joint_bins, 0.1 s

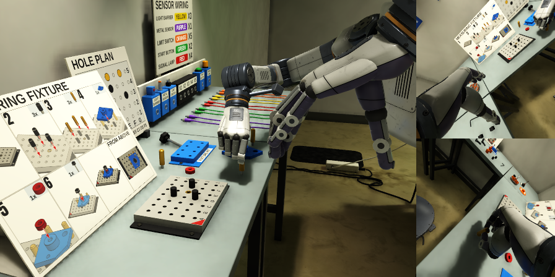R joints 46 55 -55 121 82 -64 -23, 423 -135 41, 0 0 -100, 21 98 0, 2, tips 18 33 106, 19 58 108, 7 44 69, -10 40 61, -21 39 55. L joints 45 101 -26 128 107 -63 4, 397 338 252, 0 0 -100, -87 50 0, 96, tips 15 12 123, 21 -106 124, 4 -106 125, -13 -107 122, -28 -104 102. Torso joints 680. Base. Camera 574 743 415, -7 -94 -33, -100 8 -1

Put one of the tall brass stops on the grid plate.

130 128 129 129 130 126 130 0 128 128 128 128 128 128 128 128 127 128 128 127 128 128 127 128 128 128 128 128 128 128 255 128 128 128 128 128 128 128 128 128 128 128 128 128 128 128 128 128 128 128
